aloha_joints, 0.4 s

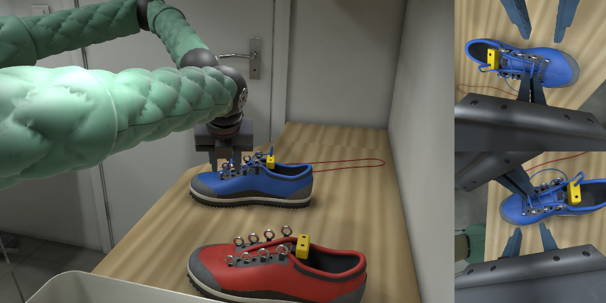R joints 97 23 -101 100 107 -55 -26, 738 145 117, -5 47 -88, 99 12 0, 36. L joints 106 55 -111 120 -103 66 -22, 736 229 108, 34 -8 -94, -94 -1 -34, 4. Torso joints 552. Base. Camera 863 -610 467, -15 91 -38, 99 15 -1
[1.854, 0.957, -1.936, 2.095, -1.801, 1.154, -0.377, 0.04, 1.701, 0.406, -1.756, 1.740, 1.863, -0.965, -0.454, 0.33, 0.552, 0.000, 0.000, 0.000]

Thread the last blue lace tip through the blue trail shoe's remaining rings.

[1.842, 0.967, -1.930, 2.092, -1.795, 1.125, -0.397, 0.00, 1.695, 0.397, -1.757, 1.731, 1.859, -0.963, -0.453, 0.13, 0.552, 0.000, 0.000, 0.000]
